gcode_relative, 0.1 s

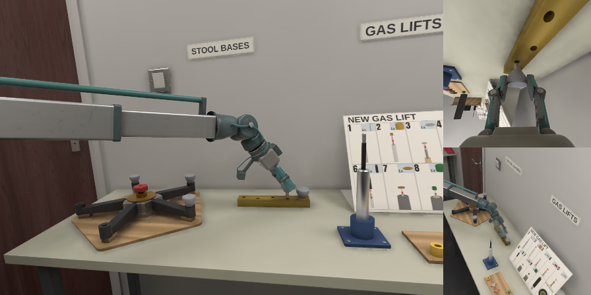R 196 -1003 75, -7 -58 -81, 99 -12 0, 37. Base. Camera -498 -563 343, 93 -32 -17, -33 -94 -7

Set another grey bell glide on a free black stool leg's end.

G91 G1 X0.8 Y18.7 Z12.7 A0.0 B0.0 C-1.6 S0.0
